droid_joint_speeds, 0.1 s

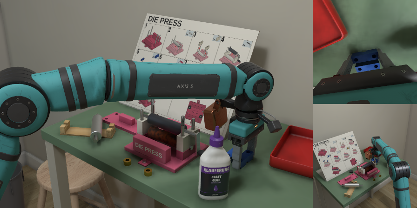R joints 46 23 74 0 82 -121, 637 -592 14, 0 0 -100, -97 26 0, 69. Camera -274 -767 578, 82 40 -41, 43 -90 -1

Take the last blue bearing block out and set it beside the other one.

[0.00, 0.00, 0.00, 0.00, 0.00, 0.00, 0.26]
